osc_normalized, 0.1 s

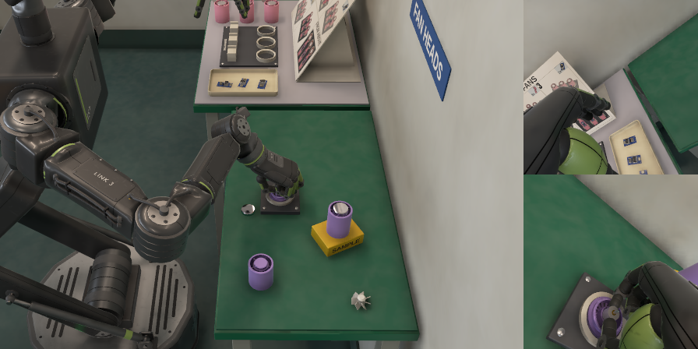R 514 -120 19, 1 0 -100, 100 -6 1, 3, tips 17 33 105, 18 59 107, 6 43 69, -10 41 62, -22 40 56. L 380 269 273, 0 0 -100, -100 0 0, 96, tips 15 12 123, 21 -106 124, 4 -106 125, -13 -107 122, -28 -104 102. Camera 446 -1043 952, 2 73 -69, 100 -3 0

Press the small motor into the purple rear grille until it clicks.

[0.000, 0.000, 0.000, 0.000, 0.000, 0.000, 1.00, 0.000, 0.000, 0.000, 0.000, 0.000, 0.000, 0.000, 0.000, 0.000, 0.000, 0.000, 0.000, 0.000, 0.000, 0.000, 0.000, 0.000, 0.000, 0.000, 0.000, 0.000, -1.00, 0.000, 0.000, 0.000, 0.000, 0.000, 0.000, 0.000, 0.000, 0.000, 0.000, 0.000, 0.000, 0.000, 0.000, 0.000]
